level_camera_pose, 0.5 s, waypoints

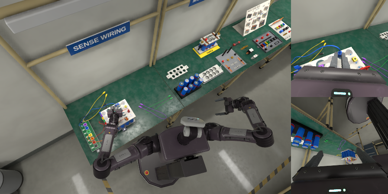R 665 1275 518, -66 74 9, -13 0 -99, 110. L -152 1342 530, -2 57 82, 100 -5 6, 11. Base. Camera 1560, 6 91 42, 100 -7 0
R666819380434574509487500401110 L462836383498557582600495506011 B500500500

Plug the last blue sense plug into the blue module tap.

L463837383498556583600500502000
